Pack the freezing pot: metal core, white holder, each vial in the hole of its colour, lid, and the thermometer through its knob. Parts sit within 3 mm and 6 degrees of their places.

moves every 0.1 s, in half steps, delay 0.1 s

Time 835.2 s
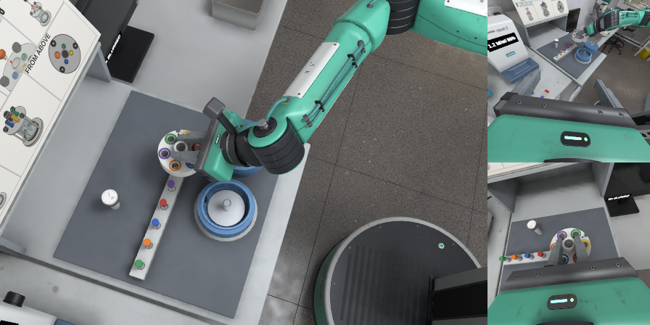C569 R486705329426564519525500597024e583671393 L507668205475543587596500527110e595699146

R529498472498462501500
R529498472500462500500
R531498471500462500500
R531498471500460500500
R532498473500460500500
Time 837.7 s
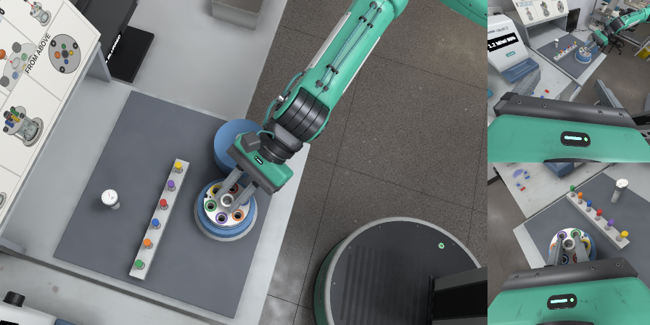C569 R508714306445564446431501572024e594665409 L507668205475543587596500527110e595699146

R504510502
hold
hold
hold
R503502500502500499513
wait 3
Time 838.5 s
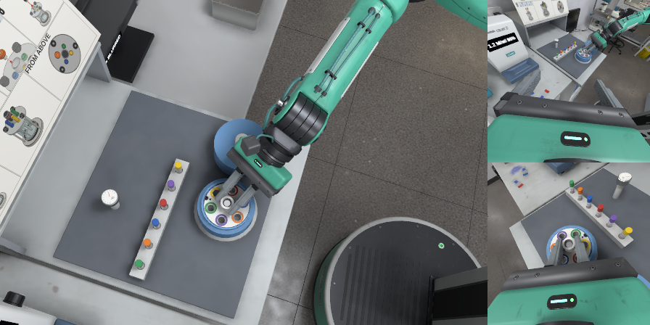C569 R508717306445563446431501572024e594667409 L507668205475543587596500527110e595699146

hold
hold
hold
hold
R502486503
R502464503
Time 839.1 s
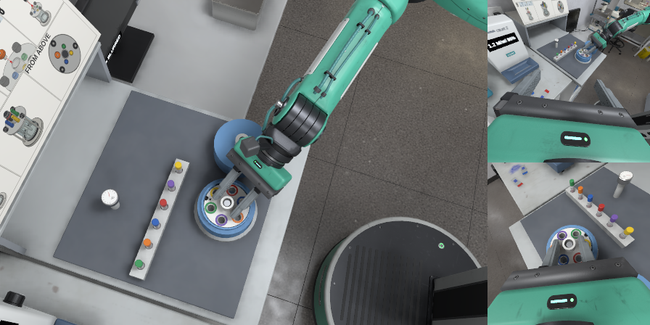C569 R508718306445564446431501572037e594667409 L507668205475543587596500527110e595699146

R498452507500506500500
R488456514500516500500
R478470524500526500500
R472484529500532500500
R471496531500536500496
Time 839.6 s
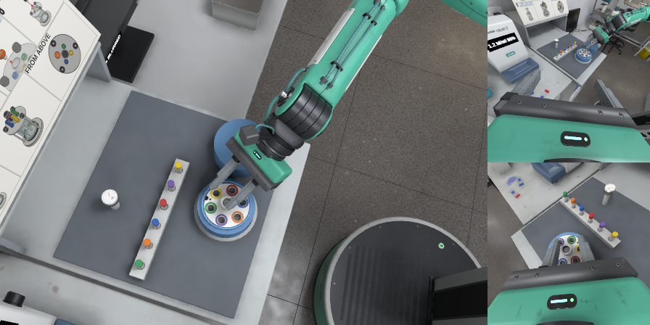C569 R505709309440564453439501579037e593664409 L507668205475543587596500527110e595699146

R469496532498536501500
R470498533498536501497
R473498534501538502500
R473500531501538502500
R477502528500536500500
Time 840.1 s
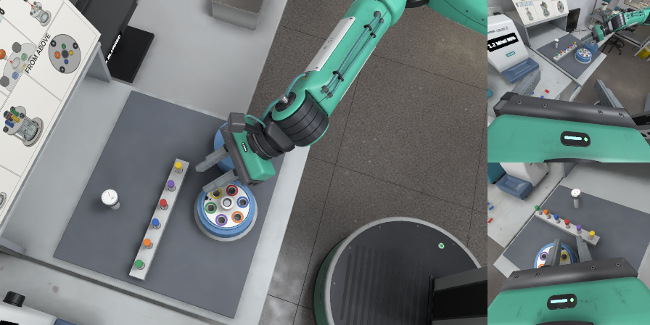C569 R497709317428564474467501594031e592669406 L507668205475543587596500527110e595699146

R475510530500536500500
R471516535500536500500
R470520533500532500497
R477522528500526500500
R486516518501518502500
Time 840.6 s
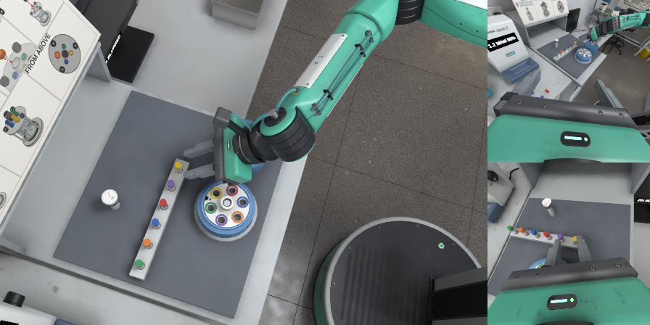C569 R489712325424565498498501600028e588673399 L507668205475543587596500527110e595699146

R496506511
R502500503500502500500
hold
hold
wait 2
R493508501
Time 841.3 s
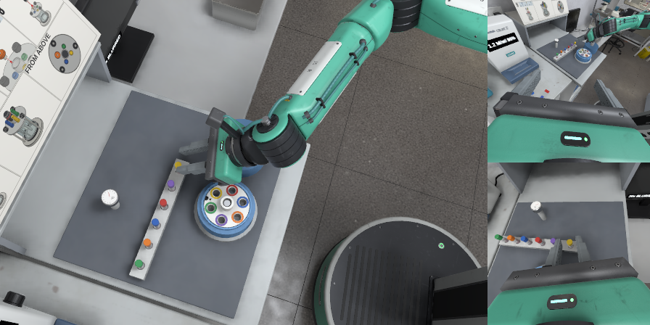C569 R487715327424565505507501600028e587675397 L507668205475543587596500527110e595699146

R484518502
R484526502
R490524503
R497514502
hold
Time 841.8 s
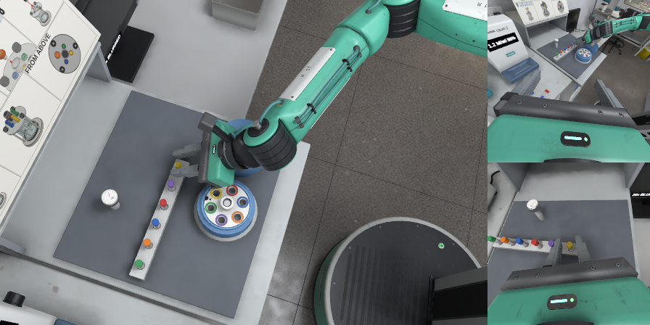C569 R484720327424565505507501600028e586677395 L507668205475543587596500527110e595699146

hold
R504498502501500502481
hold
hold
hold
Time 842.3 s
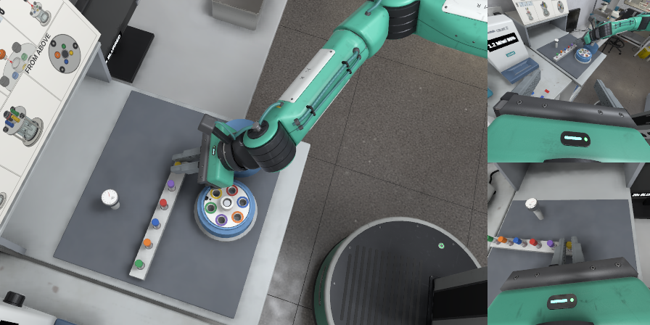C569 R483720327424564505507500600012e586677395 L507668205475543587596500527110e595699146

R501494502
R503474500
R506450498
R523430487
R542428472
R564450455
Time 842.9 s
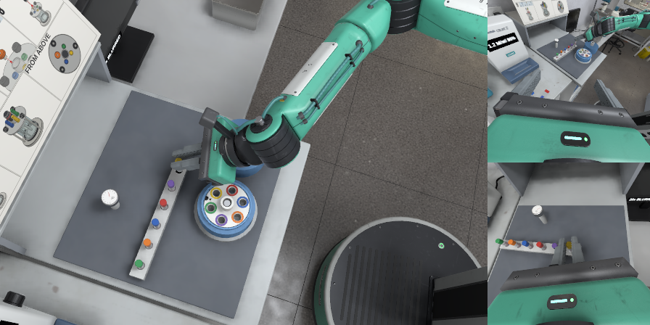C569 R485712326424564505507500600012e585673396 L507668205475543587596500527110e595699146

R577478445
R570498450
R554506463
R531506481
hold
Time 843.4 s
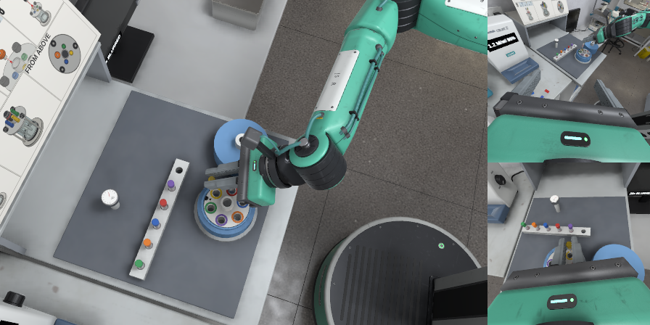C569 R501706314423564505507500600012e584673395 L507668205475543587596500527110e595699146

hold
R503498500
R503500500
R503512500497498500500
R503526500
R502532503499500498500
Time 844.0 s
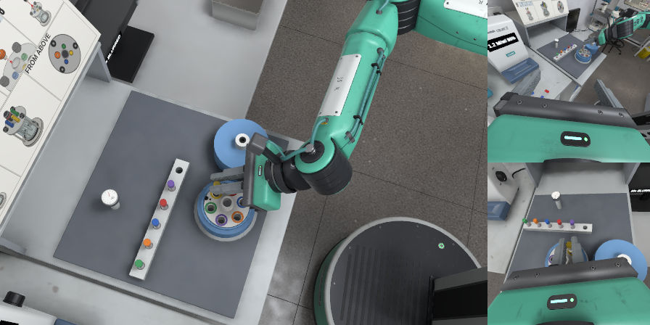C569 R502707313424565504506500600012e585674394 L507668205475543587596500527110e595699146

R502528503
R503524500
R503518500500500500505
R503508500
hold
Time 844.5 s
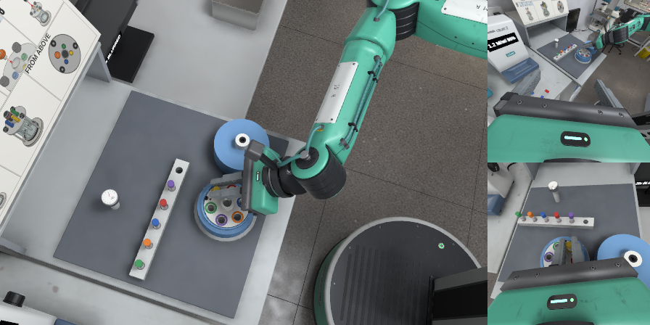C569 R502715313424565504506501600018e586678394 L507668205475543587596500527110e595699146

hold
R501496502
R501480502
R500464503500498500500
R489458506498490501500
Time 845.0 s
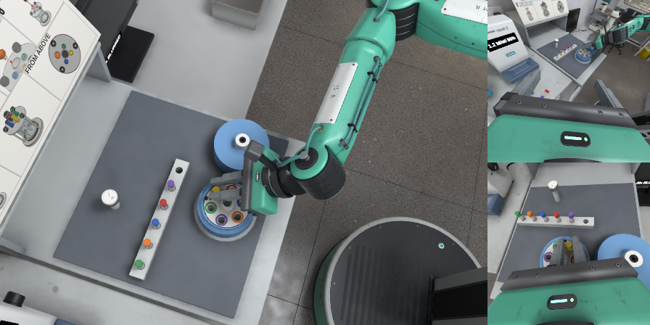C569 R502714313424565504506501600017e586677394 L507668205475543587596500527110e595699146

R477464510498480501504
R467478513500472500500
R461492512501468502505
R463500511500466500500
R463502511498466501503
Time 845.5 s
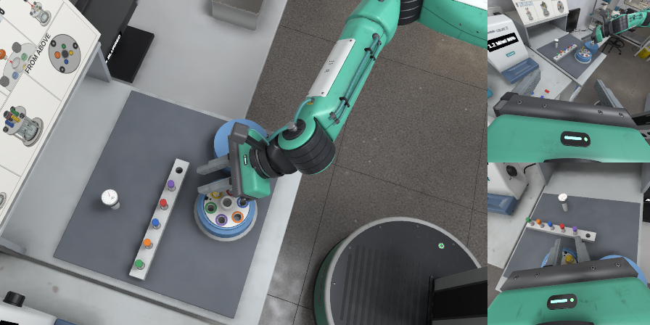C569 R495707315425565490488501599026e587671399 L507668205475543587596500527110e595699146

R463508511498466501500
R464522513500466503500
R469530512500472503500
R476532508500480500500
R488522504500490500500
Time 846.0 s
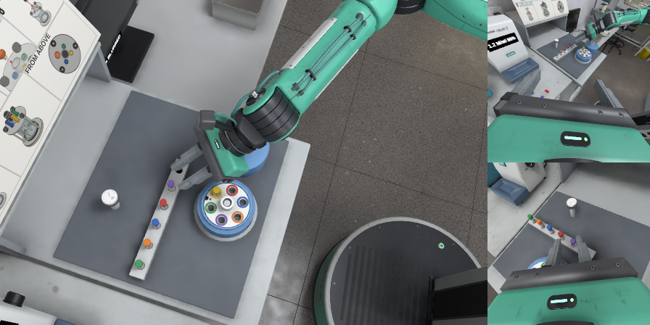C569 R485712318430564467458501591029e588668402 L507668205475543587596500527110e595699146

hold
hold
hold
hold
hold
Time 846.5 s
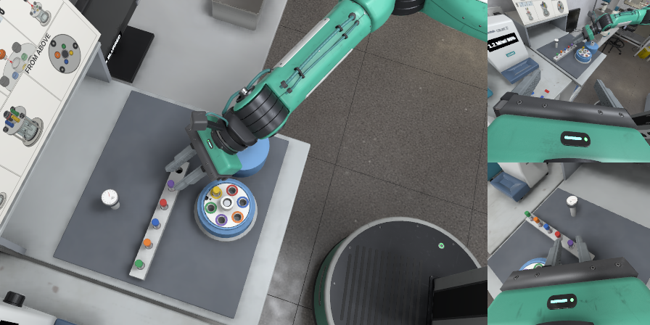C569 R484714318431564465455501590029e588668401 L507668205475543587596500527110e595699146

R494510499
R488520497
R489526496
R493522498
R499514498
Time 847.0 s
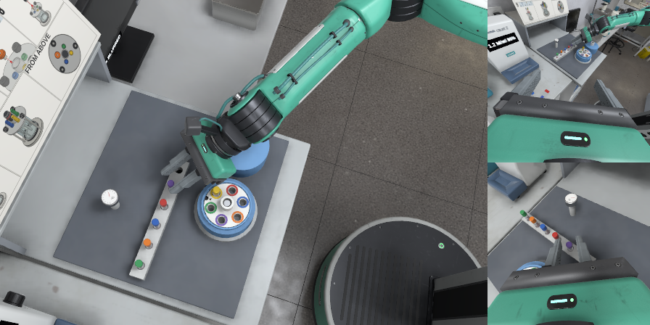C569 R481719317431564465456501590029e587670399 L507668205475543587596500527110e595699146

hold
hold
R504498502500500500480
hold
hold
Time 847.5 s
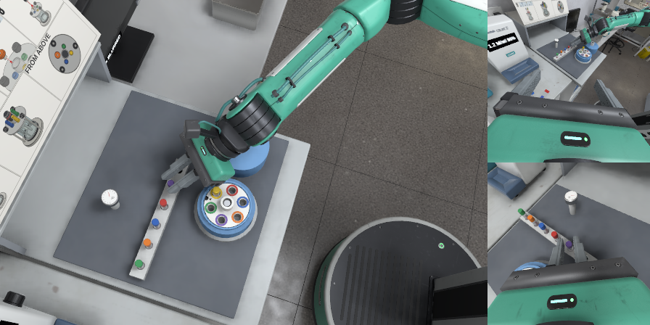C569 R481720317431564465456501590013e586671399 L507668205475543587596500527110e595699146

hold
R501494502
R501474502
R504450499
R521436488
R540434474
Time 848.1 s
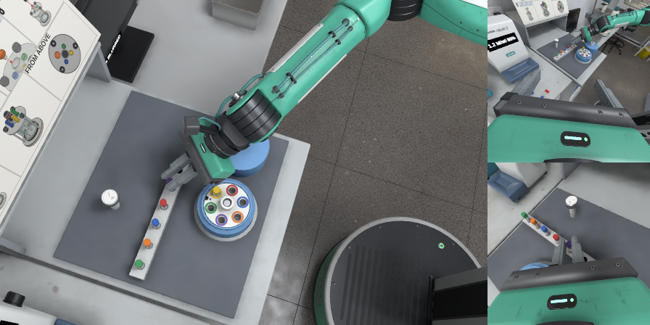C569 R481715317431564465456501590012e586668399 L507668205475543587596500527110e595699146

R560452460
R571470452
R576490448
R575496449
R562502456
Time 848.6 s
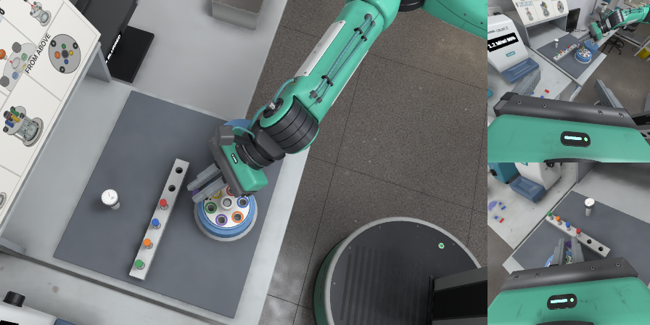C569 R496705307431564465456501590012e587666401 L507668205475543587596500527110e595699146

R547504469
R526504485
R512502496
hold
hold
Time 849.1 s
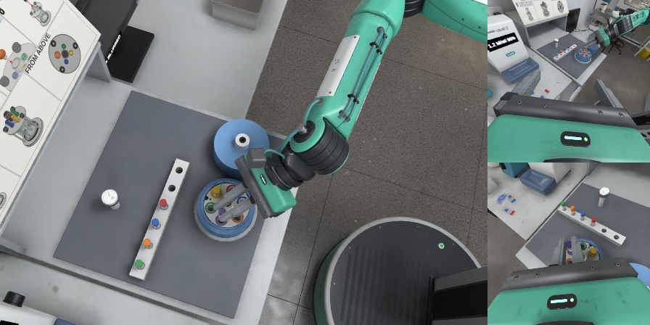C569 R506706300431564465456501590012e587668401 L507668205475543587596500527110e595699146

R503512500
R502524499
R502532499
R503530500
R504524502
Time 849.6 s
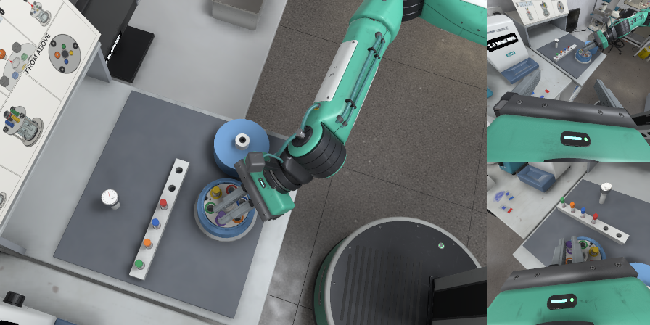C569 R505711299432564465456501590012e587671400 L507668205475543587596500527110e595699146

R502516503498500501505
R501508502
hold
R503498500
R503496500
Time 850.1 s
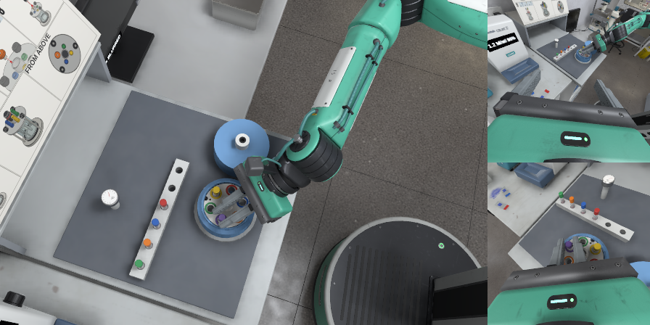C569 R505715299431564465455501590017e588674400 L507668205475543587596500527110e595699146

R503480500
R498464504
R479458512502502499500
R456464519503506498508e483476488
R434478526502508496500
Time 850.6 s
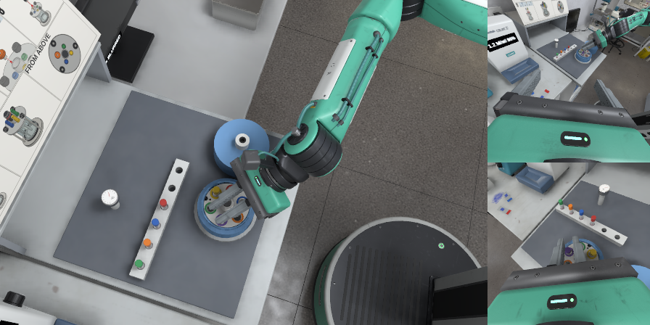C569 R502708301431564466456501590017e587670400 L508668205475543587596500527110e595699146

R425496531501510494506
R423512532502510496500
R433526527502508496500
R450532521502506496500
R468530515502504499500
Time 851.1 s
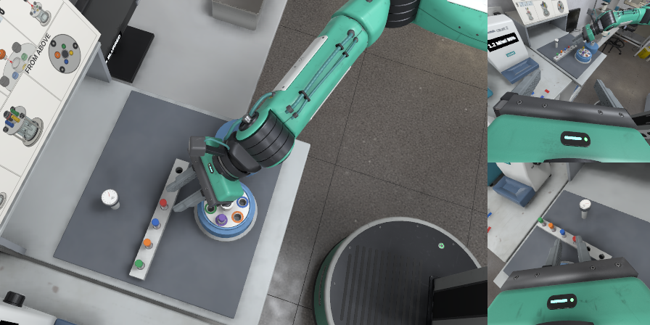C569 R483711307432568472464501593029e582667393 L507668205475543587596500527110e595699146

R488518507
R498506504
hold
R504498502
R503500500
R497510500500502500500
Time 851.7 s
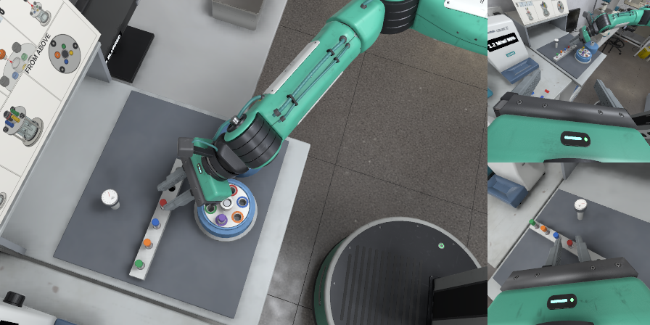C569 R480714308432568474465501594029e581668391 L507668205475543587596500527110e595699146

R490520497
R490524497
R493522498
R497514500
hold
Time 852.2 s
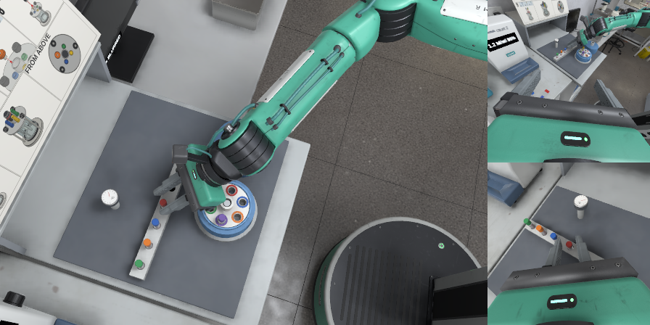C569 R478720308432568474465501594029e580671388 L507668205475543587596500527110e595699146

hold
R504498502500500500481
hold
hold
hold
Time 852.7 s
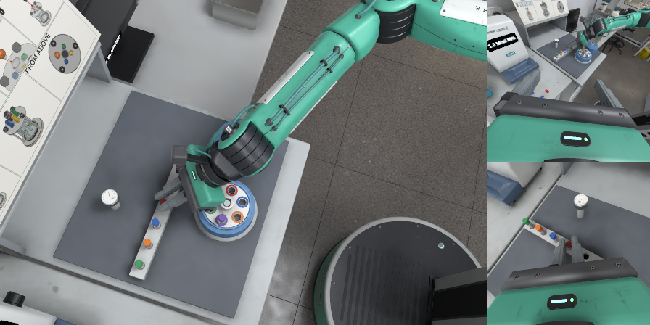C569 R478720308432568474465501594013e580671388 L507668205475543587596500527110e595699146

R503492500
R503472500500500500497
R504448502
R511424504
R524414504
R545420508
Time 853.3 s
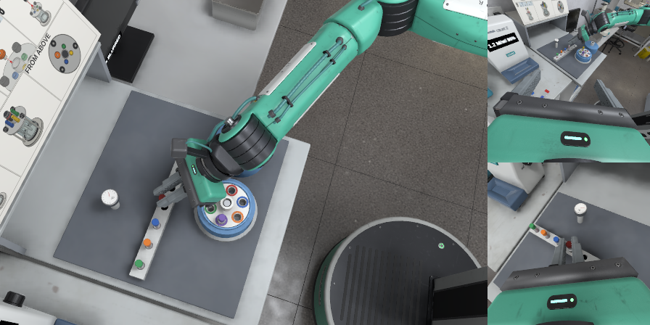C569 R478711308432568474465501594012e579666390 L507668205475543587596500527110e595699146

R567438514
R588464518
R597488521
R599512519
R590526518
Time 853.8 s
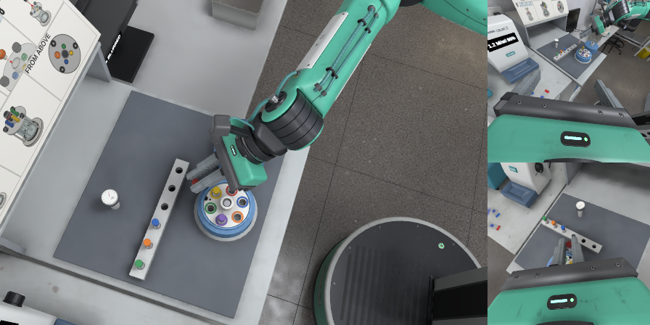C569 R496698311432568474465500594012e586661402 L507668205475543587596500527110e595699146

R567538514
R539540508
R520528502
hold
R504500502
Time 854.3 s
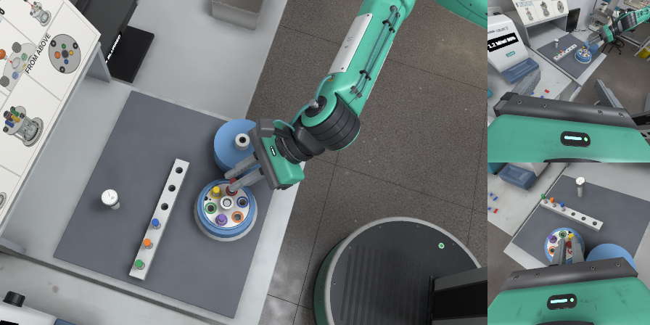C569 R510706314432568474465501594012e594666409 L507668205475543587596500527110e595699146

hold
R501502502
R501512502
R501524502
R501532502
R501530502498500501500
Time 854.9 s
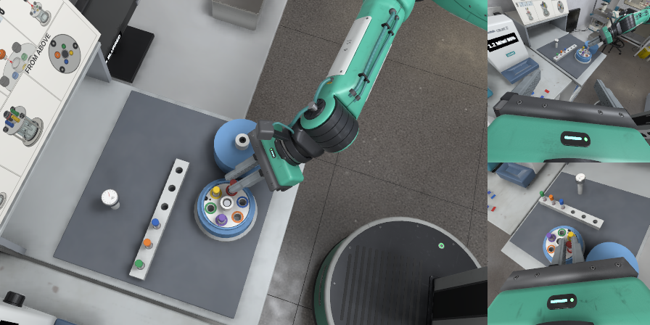C569 R510709314432569474465501594012e594667409 L507668205475543587596500527110e595699146

R501524502
R502518503500500500505
hold
hold
hold
